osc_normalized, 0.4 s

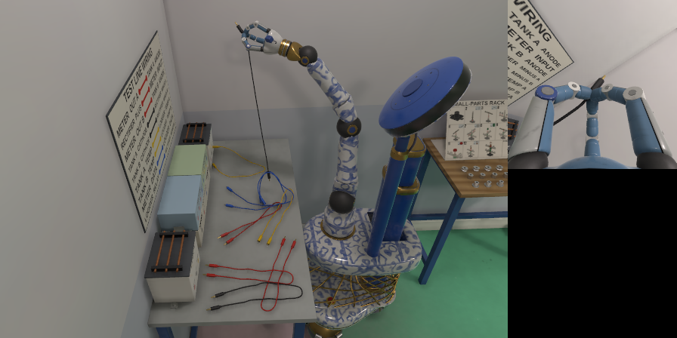R 458 -221 692, 91 -32 26, -41 -77 48, 0, tips 0 -10 134, 3 2 132, -9 5 133. Base. Camera 423 1134 1134, 1 -78 -63, -100 1 -3

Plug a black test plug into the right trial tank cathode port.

[-0.141, -0.261, -0.012, 0.000, 0.000, -0.130, 1.00, 0.000, 0.000, 0.000, 0.000, 0.000, 0.000, 0.000, 0.000, 0.000, 0.000, 0.000, 0.000]
